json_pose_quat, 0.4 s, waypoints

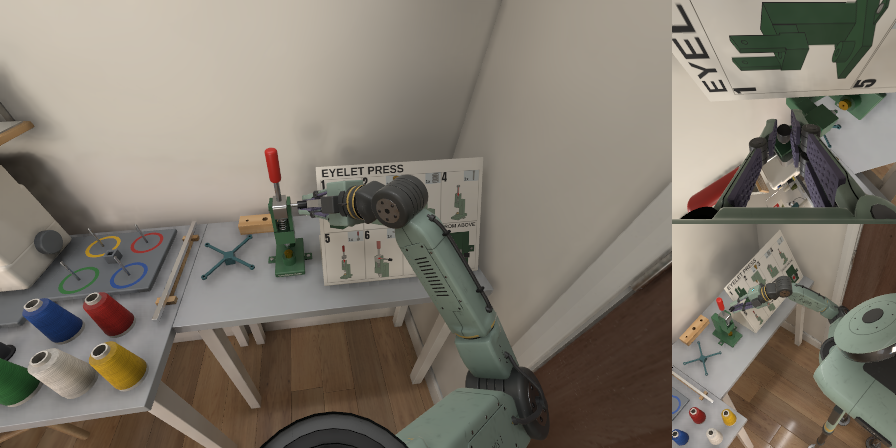R 732 51 212, 60 65 -47, -57 -7 -82, 17. Base. Camera 240 -1 583, 75 -1 -66, -1 -100 0
{"arm": {"position": [0.732, 0.051, 0.212], "rotation": [0.506, -0.725, 0.457, -0.096], "gripper": 0.017}, "base": [0.000, 0.000, 0.000]}

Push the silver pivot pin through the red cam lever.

{"arm": {"position": [0.730, 0.064, 0.212], "rotation": [0.507, -0.725, 0.457, -0.095], "gripper": 0.011}}
